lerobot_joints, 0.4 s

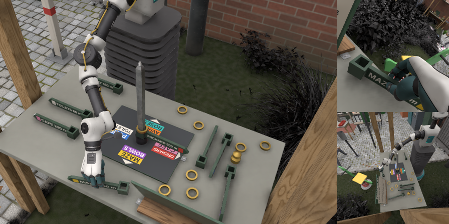R joints -6 60 54 38 -28 56, 315 -787 50, 18 -2 -98, 43 -90 10, 5, tips 19 43 122, 23 64 124, 4 62 128, -10 40 66, -22 39 60. Torso joints 344. Base. Camera 845 -1251 1187, -32 60 -73, 86 52 4
{"j1.pos": -5.7, "j2.pos": 59.8, "j3.pos": 54.3, "j4.pos": 38.4, "j5.pos": -28.0, "j6.pos": 55.7, "grip.pos": 6, "thumb_x.pos": 18.9, "thumb_y.pos": 42.7, "thumb_z.pos": 122.2, "index_x.pos": 22.6, "index_y.pos": 64.2, "index_z.pos": 124.3, "middle_x.pos": 3.5, "middle_y.pos": 61.9, "middle_z.pos": 127.9, "ring_x.pos": -9.8, "ring_y.pos": 40.3, "ring_z.pos": 65.9, "little_x.pos": -21.6, "little_y.pos": 39.4, "little_z.pos": 59.9, "t1.pos": 343.5, "forward.pos": 0.0, "left.pos": 0.0, "turn_left.pos": 0.0}

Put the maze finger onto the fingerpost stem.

{"j1.pos": -4.4, "j2.pos": 65.4, "j3.pos": 54.6, "j4.pos": 63.2, "j5.pos": -29.2, "j6.pos": 28.3, "grip.pos": 0, "thumb_x.pos": 20.7, "thumb_y.pos": 68.8, "thumb_z.pos": 107.8, "index_x.pos": 21.1, "index_y.pos": 48.8, "index_z.pos": 118.5, "middle_x.pos": 3.8, "middle_y.pos": 51.6, "middle_z.pos": 123.5, "ring_x.pos": -10.7, "ring_y.pos": 40.3, "ring_z.pos": 66.3, "little_x.pos": -21.1, "little_y.pos": 39.1, "little_z.pos": 59.4, "t1.pos": 343.6, "forward.pos": -0.1, "left.pos": 0.2, "turn_left.pos": 0.0}
